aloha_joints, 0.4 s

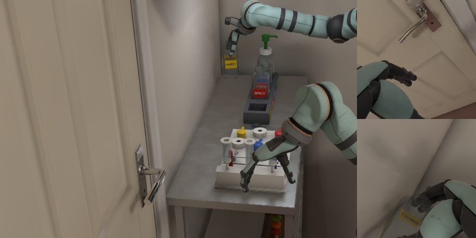R joints 18 56 6 83 49 -102 123, 478 -626 165, 37 -1 -93, -2 -100 0, 49, tips 12 9 105, 18 70 105, 4 71 105. L joints 27 27 2 115 66 -127 65, 490 291 191, 0 1 -100, -100 -9 0, 81, tips 13 10 103, 18 -89 104, 3 -89 105. Torso joints 339. Base. Camera 649 1265 828, 2 -90 -44, -100 2 -7
[0.478, 0.479, 0.027, 2.000, 1.147, -2.211, 1.127, 1.00, 0.013, 0.010, 0.103, 0.018, -0.089, 0.104, 0.003, -0.089, 0.105, 0.323, 0.985, 0.099, 1.457, 0.862, -1.773, 2.145, 0.61, 0.012, 0.009, 0.105, 0.018, 0.070, 0.105, 0.004, 0.071, 0.105, 0.339, 0.000, 0.000, 0.000]

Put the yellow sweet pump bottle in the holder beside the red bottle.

[0.479, 0.479, 0.027, 1.998, 1.146, -2.209, 1.126, 1.00, 0.013, 0.010, 0.103, 0.018, -0.089, 0.104, 0.003, -0.089, 0.105, 0.174, 1.051, 0.234, 1.769, 1.079, -1.802, 1.987, 0.43, 0.014, 0.029, 0.102, 0.017, 0.058, 0.104, 0.003, 0.064, 0.105, 0.339, 0.000, 0.000, 0.000]
